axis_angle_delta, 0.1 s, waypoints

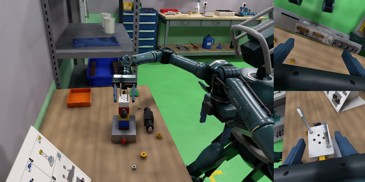R 538 -197 182, 23 83 -50, 96 -27 0, 68. L 290 94 188, 0 0 -100, 0 100 0, 110. Base. Camera 734 556 646, -28 -83 -48, -95 30 3

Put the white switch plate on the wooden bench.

right position: 0.0 -0.1 0.0; rotation: -0.45 0.63 -0.63 0.2; gripper: 2.8
left position: 0.1 0.0 0.0
base: -0.1 0.0 0.0
